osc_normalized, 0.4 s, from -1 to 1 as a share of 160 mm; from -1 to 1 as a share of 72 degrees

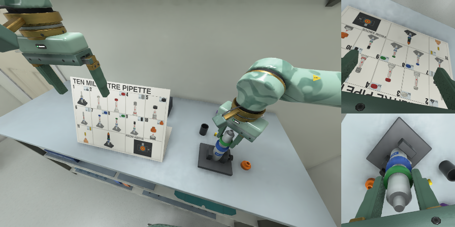R 413 -155 158, 0 0 -100, 71 71 1, 39. L 414 261 320, 0 0 -100, 1 100 0, 110. Base. Camera 187 8 484, 71 7 -70, 10 -99 0

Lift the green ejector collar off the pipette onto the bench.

[0.014, -0.006, 0.413, -0.005, -0.002, -0.052, 1.00, 0.000, 0.000, 0.000, 0.000, 0.000, 0.000, -1.00, 0.000, 0.000, 0.000]
